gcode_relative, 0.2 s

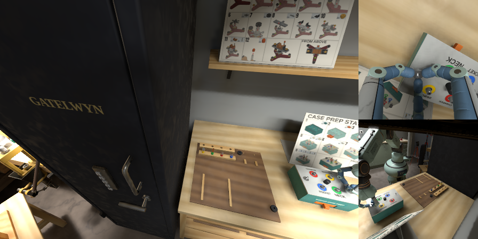R 459 -458 949, 1 0 -100, 8 100 0, 16, tips 0 -17 132, 14 8 132, -13 7 133. Base. Camera 53 227 1567, 74 15 -65, 20 -98 0

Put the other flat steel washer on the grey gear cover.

G91 G1 X-0.1 Y0.0 Z-5.5 A0.0 B0.0 C0.0 S0.6
M100 (index) 1.0 -0.2 1.0
